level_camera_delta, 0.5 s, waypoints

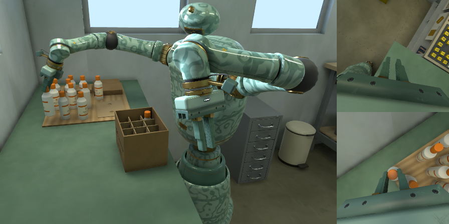R -553 429 1121, -45 89 4, 10 0 99, 25. L 102 323 511, 20 94 -29, -84 1 -54, 16. Base. Camera 617, 2 43 90, 100 -4 0

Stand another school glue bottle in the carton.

R649409400500483501475 L500500500 B500500500
